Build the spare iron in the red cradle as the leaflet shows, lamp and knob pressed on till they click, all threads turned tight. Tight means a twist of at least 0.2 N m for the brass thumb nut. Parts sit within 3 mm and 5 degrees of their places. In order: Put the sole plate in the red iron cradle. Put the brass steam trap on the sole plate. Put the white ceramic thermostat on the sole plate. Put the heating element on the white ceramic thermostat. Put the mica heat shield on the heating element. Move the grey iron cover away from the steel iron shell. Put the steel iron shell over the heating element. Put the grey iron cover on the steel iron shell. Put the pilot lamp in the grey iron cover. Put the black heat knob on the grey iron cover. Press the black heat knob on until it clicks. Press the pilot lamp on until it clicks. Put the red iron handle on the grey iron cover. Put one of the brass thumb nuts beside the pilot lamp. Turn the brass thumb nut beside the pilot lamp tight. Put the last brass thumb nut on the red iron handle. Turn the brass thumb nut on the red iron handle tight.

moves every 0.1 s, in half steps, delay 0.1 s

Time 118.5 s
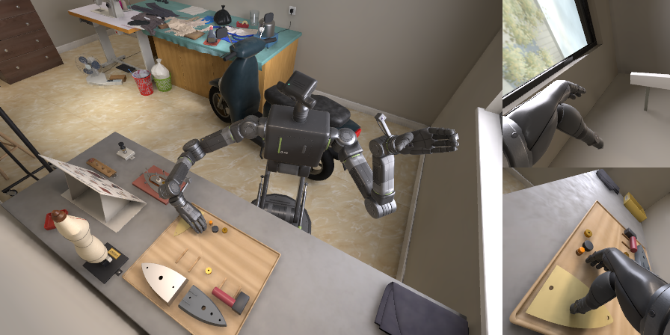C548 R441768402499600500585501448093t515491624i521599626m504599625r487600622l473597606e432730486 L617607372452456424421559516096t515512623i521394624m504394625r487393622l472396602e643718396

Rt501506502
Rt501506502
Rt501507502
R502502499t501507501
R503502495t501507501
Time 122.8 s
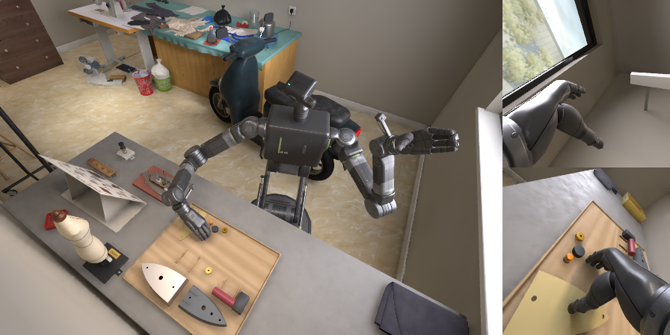C548 R447768393500600500585500448090t515494624i521599626m504600625r487600622l473598605e435733477 L617607372452456424421559516096t515512623i521394624m504394625r487393622l472396602e643718396

R491476511500496500500
R473476529500490500500
R457486546500482500500m500499500
R452494551500480500500
R460498543500484500500
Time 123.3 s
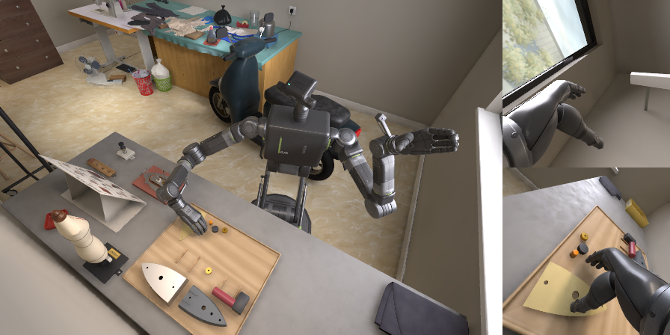C548 R441765399500600500589500455090t515494624i521599626m504600625r487600622l473598605e433730480 L617607372452456424421559516096t515512623i521394624m504394625r487393622l472396602e643718396

R478498525500490500500
R493498510
hold
hold
hold
R502506501
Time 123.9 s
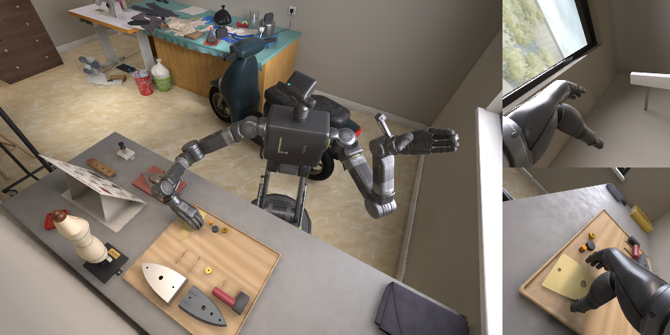C548 R436765403500600500592500461090t515494624i521599626m504599625r487600622l473598605e431728482 L617607372452456424421559516096t515512623i521394624m504394625r487393622l472396602e643718396

R502512501
R502516501501498502500
R502514499
hold
hold
